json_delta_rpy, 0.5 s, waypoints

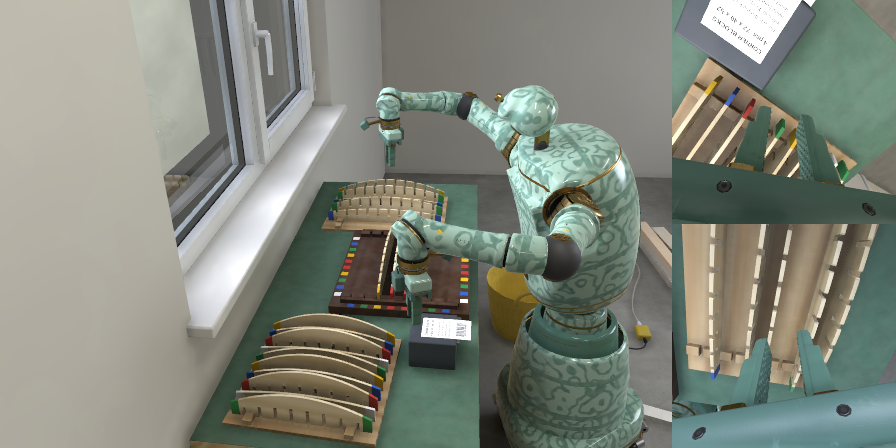R 525 -438 188, 1 1 -100, 23 -97 -1, 25. L 534 438 165, -1 1 -100, -20 98 1, 25. Base. Camera 654 1621 1001, 3 -89 -45, -100 0 -6

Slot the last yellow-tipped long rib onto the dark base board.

{"right": {"position": {"x": -9.3, "y": -97.9, "z": 0.8}, "rotation": {"roll": -0.5, "pitch": 0.5, "yaw": -24.7}}, "left": {"position": {"x": 0.2, "y": 0.0, "z": -0.1}}}
